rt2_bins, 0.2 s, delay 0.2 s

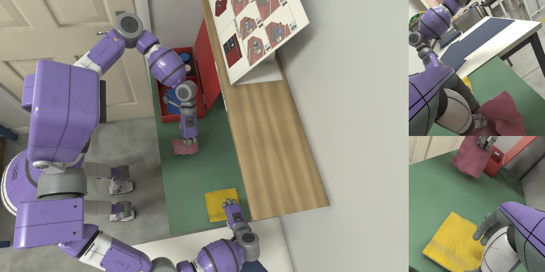R 576 -221 63, 0 4 -100, -2 100 4, 50, tips 15 14 124, 21 79 125, 4 79 125, -13 80 122. L 443 98 132, 1 -15 -99, -2 99 -15, 0, tips 17 -41 124, 18 -55 124, 7 -52 126, -13 -50 122. Base. Camera 364 -247 1113, 15 34 -93, 98 -15 11

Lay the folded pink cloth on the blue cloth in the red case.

0 128 128 128 128 128 128 122 128 128 128 128 128 128 128 128 128 128 128 128 129 149 130 127 128 128 255 128 128 128 128 128 128 128 128 128 128 128 128 128 128 128
